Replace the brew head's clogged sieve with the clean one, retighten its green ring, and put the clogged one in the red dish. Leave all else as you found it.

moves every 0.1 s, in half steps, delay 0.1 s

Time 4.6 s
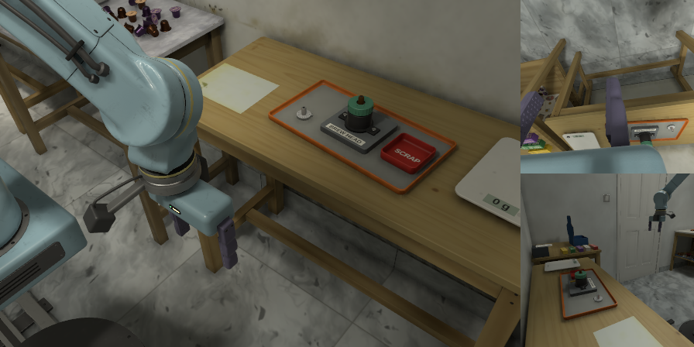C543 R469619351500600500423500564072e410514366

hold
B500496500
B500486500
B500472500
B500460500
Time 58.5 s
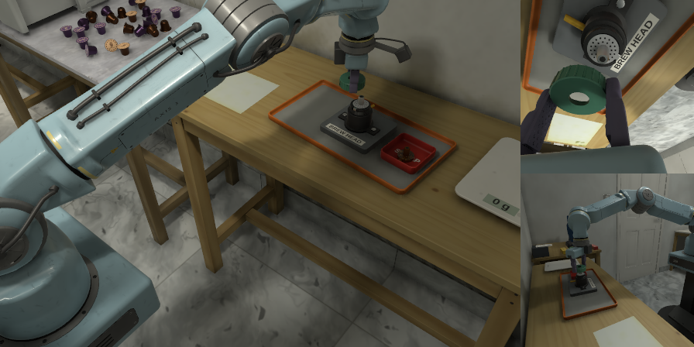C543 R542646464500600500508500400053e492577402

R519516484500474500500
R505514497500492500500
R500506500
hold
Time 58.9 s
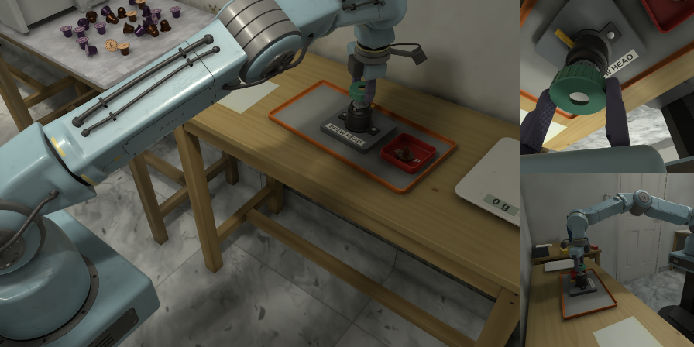C543 R546649461500600500526500403053e494579401

hold
R500502500
R501506498
R500510497
R498510499
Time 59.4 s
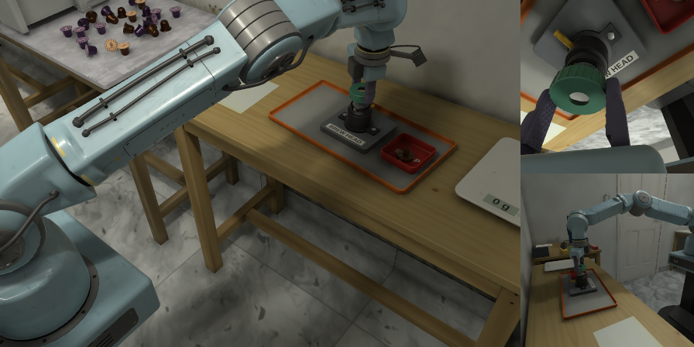C543 R546650460500600500526500403053e494579401

R500510500
R500510500
R500510500
R500510500
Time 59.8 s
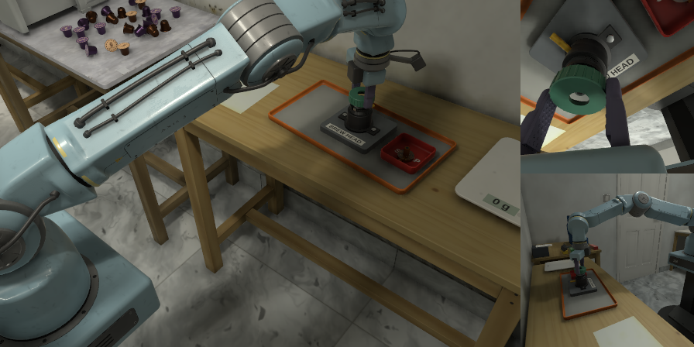C543 R546652460500600500526500403053e494580401

R500510500
R500510500
R500510500
R500510500
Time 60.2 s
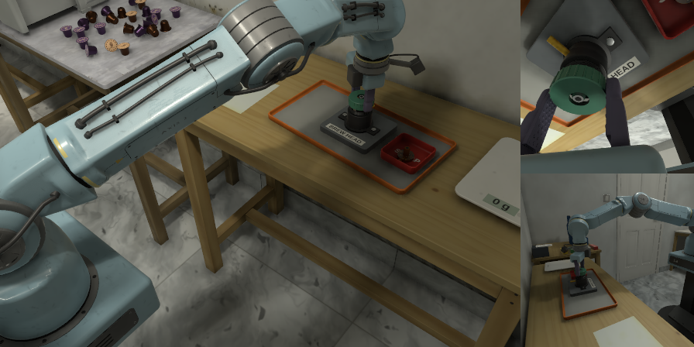C543 R546654460500600500526500403053e494582401

R500510500
R500510500
R500510500
hold
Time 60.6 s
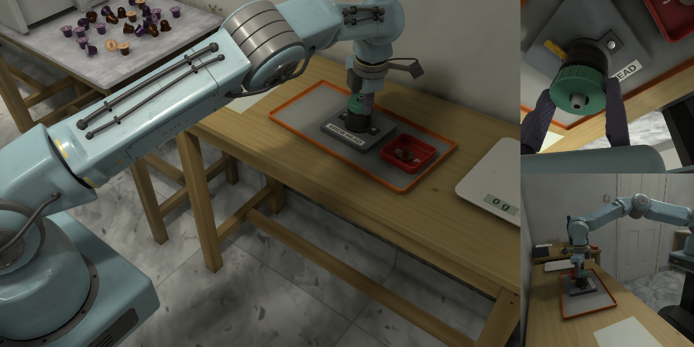C543 R546656461500600500526500403053e495583401

R500500500
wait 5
R497500497500520500500
R490502497500542500500
R483502499499566502500e483472514
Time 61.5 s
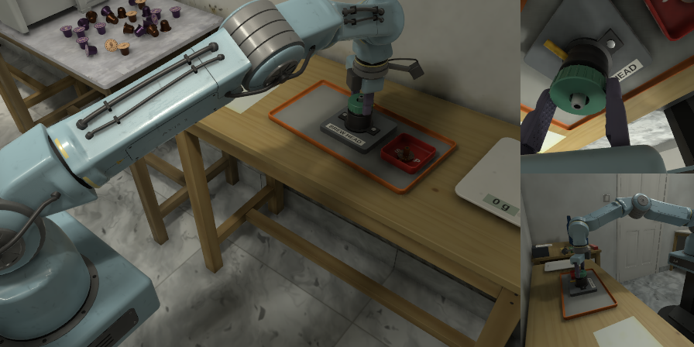C543 R545656460500600500516500401053e494581401

R479504500499584502500e467464532
R478502505497594500500e467470530
R478502507497598500500e474480525
R480502512499602502500
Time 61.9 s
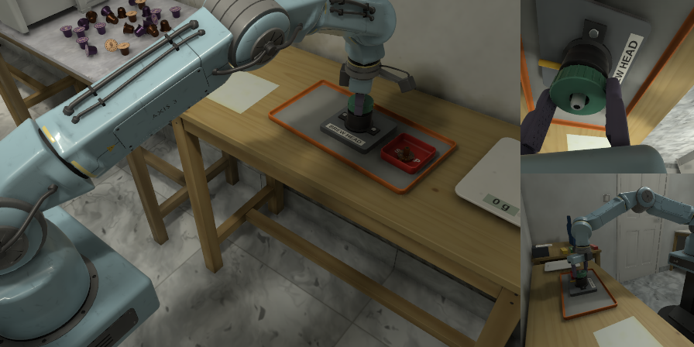C543 R541656461500600501453501412053e488574407

R481504516499602502500
R484504518499604502500
R489504522497606503500
R493504523497608503500
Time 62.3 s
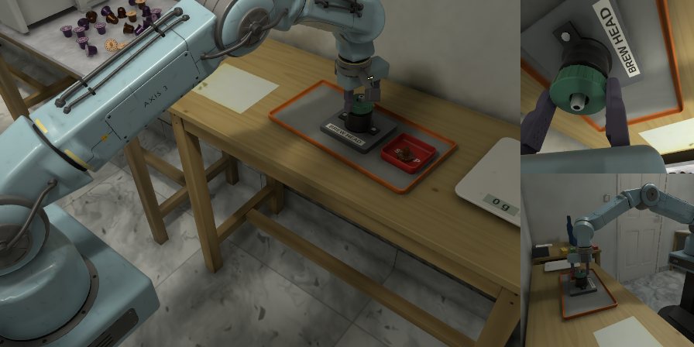C543 R538656465501600500404501471053e483574413

R498504524500608503500
R503504524500610503500
R509504523500612503500
R513504522500614503500
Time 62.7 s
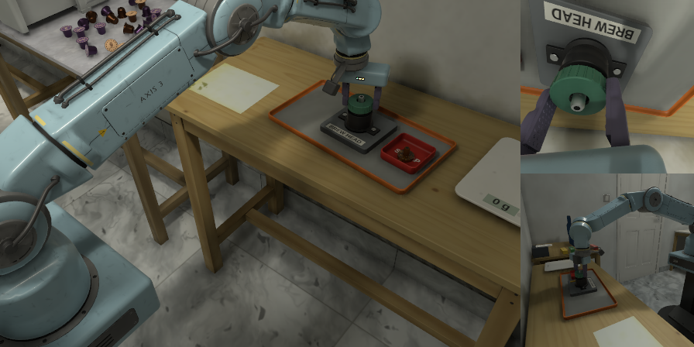C543 R538656470501600500414501551053e480581419

R517504517503610503500
R521504513506608500500
R522504508508606499500
R523502504510606501500
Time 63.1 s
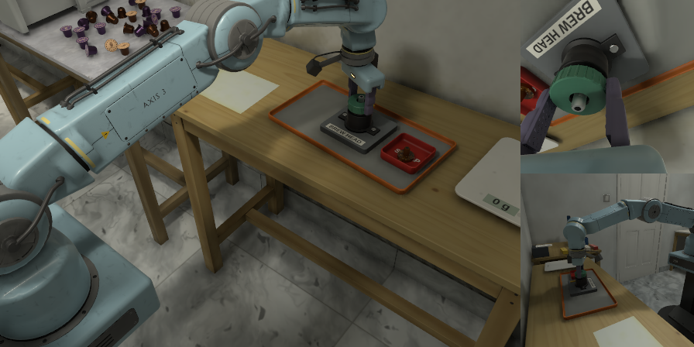C543 R542656474503600500479500598053e480590421

R524502500510608501500
R522502495510606501500
R522500490510604501500
R520502486512604502500
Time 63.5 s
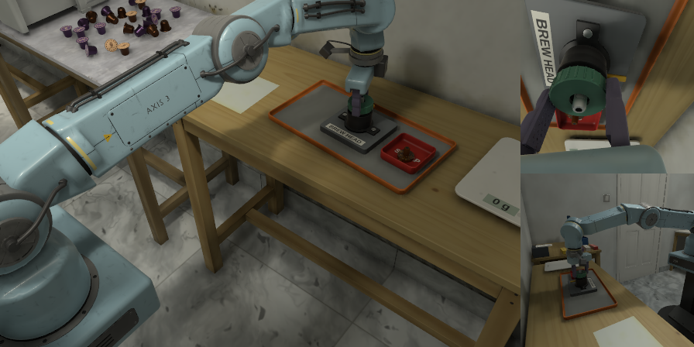C543 R547656473505600502556495583053e482594421

R517502483509604502500
R513504479505608504500
R507504477502608507500
R501504474501610508500
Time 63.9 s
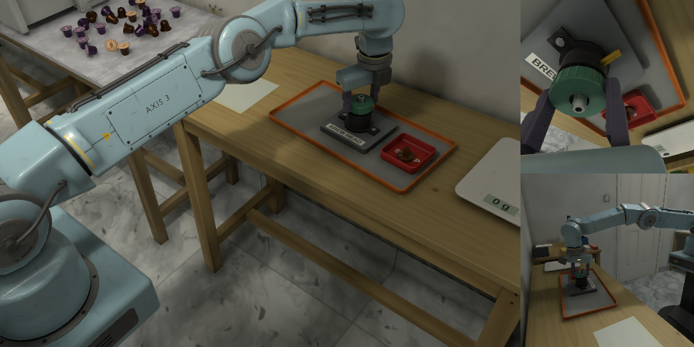C543 R551656468505600503598495517053e483593420

R495504475499610507500
R490502475498610509500
R485502477498610509500
R480502483498608506500
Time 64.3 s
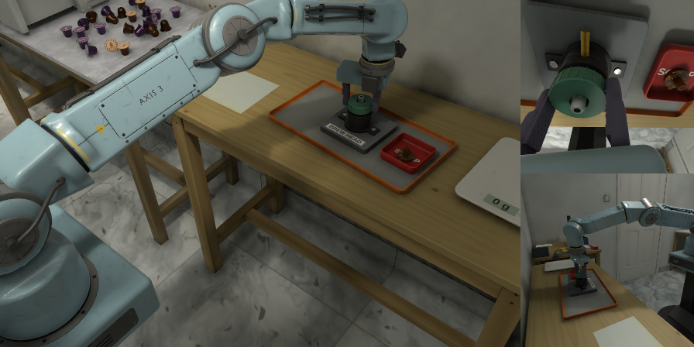C543 R549657463501600500579499438053e479589422

R478500486499606504500
R481500492500588503500
R485500495502564501500
R491500498500536500500e483500514
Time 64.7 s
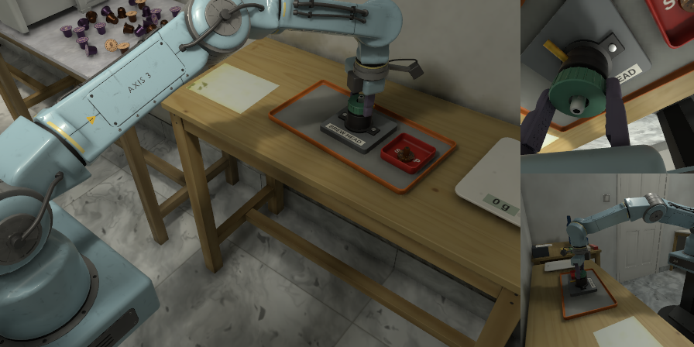C543 R545657461500600500518500402053e474585426

R496500499500512500500
hold
hold
R498500499500500500510
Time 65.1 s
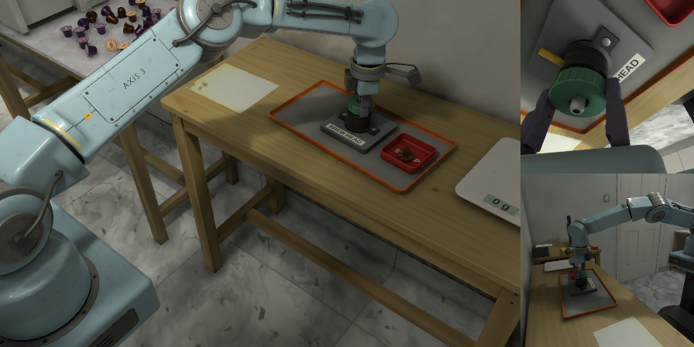C543 R545657460500600500507500400053e473586427

hold
hold
hold
hold
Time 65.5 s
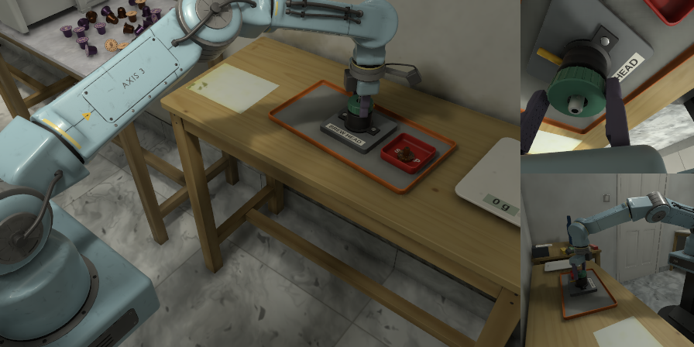C543 R544657460500600500507500400063e472585427

R503500497
R504498495500492500500
R507498495500476500500
R513500500500452500500
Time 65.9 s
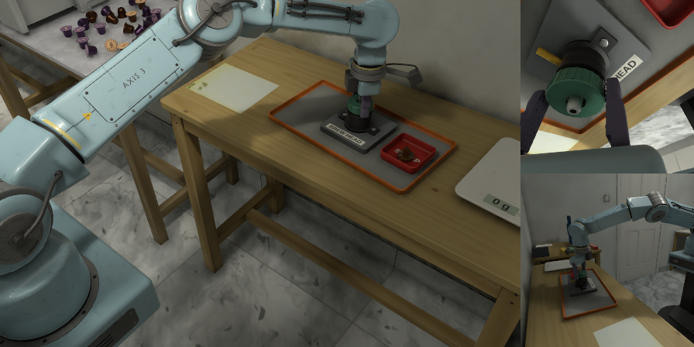C543 R545657460500600500515500401063e473585427

R520500507502422501500
R525500511503402500500
R524500515503394497500
R519500521502390494500
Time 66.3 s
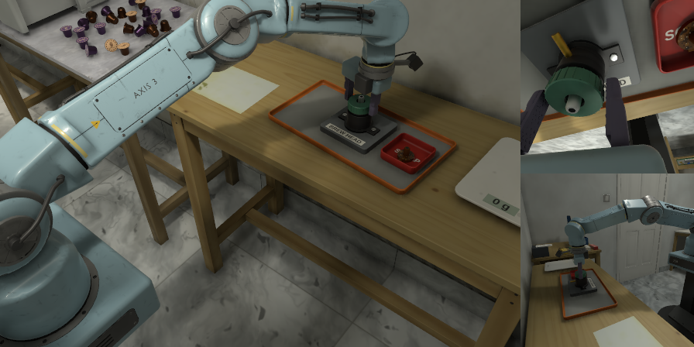C543 R550657462501600501575500433063e480590422

R514498527502390491500
R509498529502390491500
R504498529501392490500
R498498530501392490500
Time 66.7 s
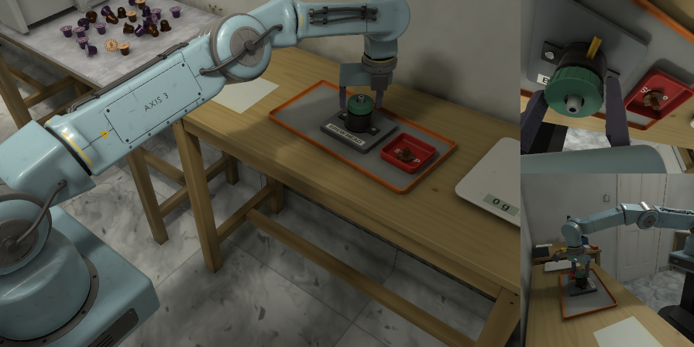C543 R552656468505600504599494511063e483594420

R488496529499392489500
R484500525497392492500
R478498523494392495500
R476502516490396497500
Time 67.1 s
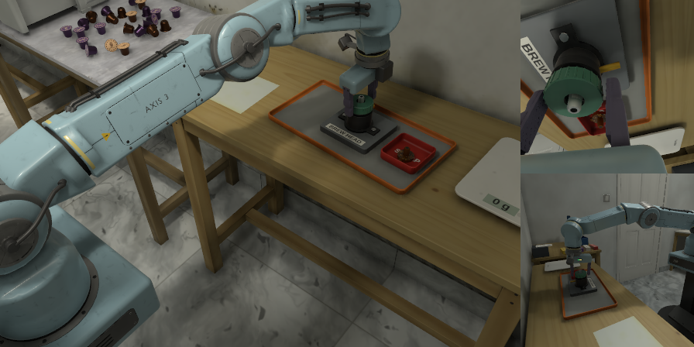C543 R549656474507600506559491580063e482593421

R472502511491398498500
R472502505492400501500
R473504498490400502500
R473502495492398503500
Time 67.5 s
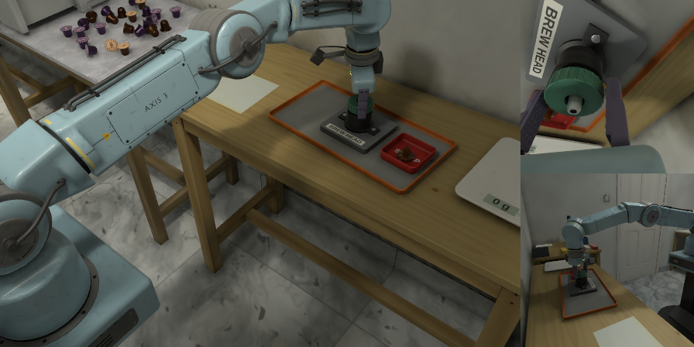C543 R543657475503600502486498599063e481590422

R472500489495396503500
R476500482497392503500
R478500479500388500500
R484500476501388498500
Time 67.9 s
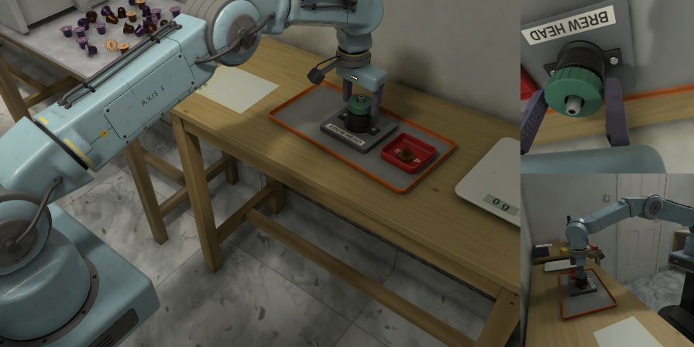C543 R537657471500600500417500556063e480581419

R488498471500390500500
R496498471500392500500
R502500470501392498500
R508500472501392498500
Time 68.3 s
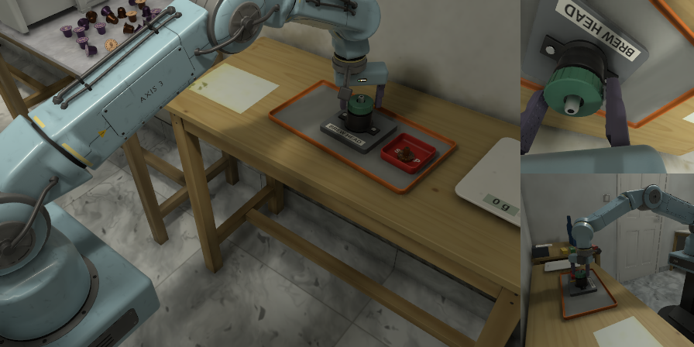C543 R536657465500600500403500476063e483573413

R512500474500396500500
R517500477500398500500
R521498481501400498500
R524500487501402498500
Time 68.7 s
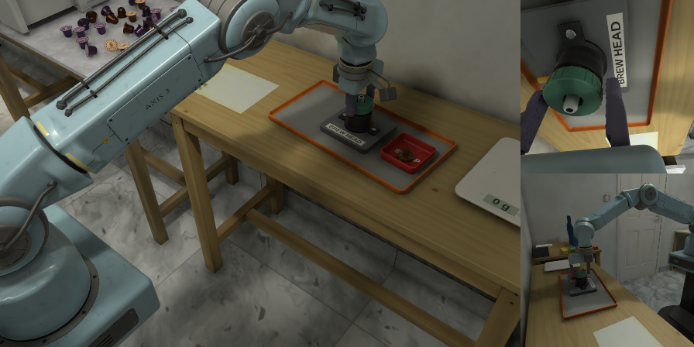C543 R540657460500600500448500414063e488573406

R525502492500404500500e527526478
R524502497502408501497e533536470
R521498500502424501500e527534478
R516500503500444500500e510526495
